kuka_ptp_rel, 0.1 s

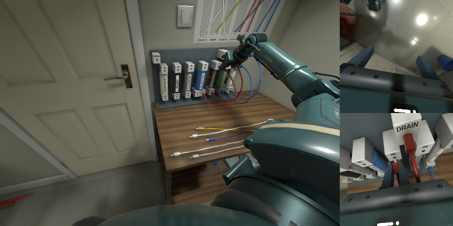R joints 89 85 -68 68 -100 62 3, 504 -694 263, 70 -25 -67, -35 -94 -1, 14. L joints 150 89 -125 125 -74 110 -142, 301 378 210, 0 0 -100, 1 100 0, 110. Torso joints 320. Base. Head -34 38. Camera 101 -48 460, 65 -44 -61, -56 -83 0

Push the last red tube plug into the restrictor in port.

R: PTP_REL {A1 0.13, A2 -0.90, A3 0.14, A4 -1.23, A5 -0.20, A6 0.04, A7 -0.46}
R: GRIP(0.0)
